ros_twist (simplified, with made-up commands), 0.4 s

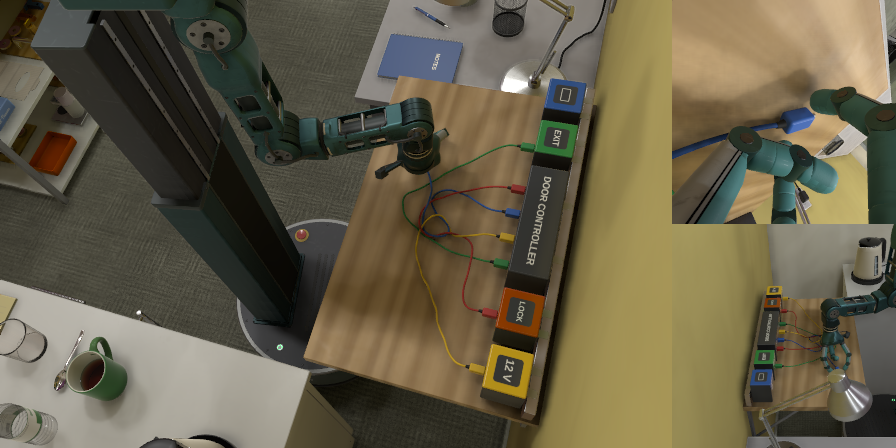R 348 146 9, -5 62 -79, -6 78 62, 47, tips 0 30 106, 28 16 153, -29 17 152. Base. Camera 467 -626 1207, -21 41 -89, 98 15 -16

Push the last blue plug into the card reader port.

twist: {linear: {x: -0.002, y: 0.003, z: 0.002}, angular: {x: 0.00, y: 0.00, z: 0.00}}
gripper: {position: 0.045}
thumb: {thumb_x: 0.000, thumb_y: 0.000, thumb_z: 0.000}
index: {index_x: -0.008, index_y: -0.005, index_z: 0.003}
middle: {middle_x: 0.007, middle_y: -0.005, middle_z: 0.002}
cmd_vel: {linear: {x: 0.000, y: 0.000}, angular: {z: 0.000}}
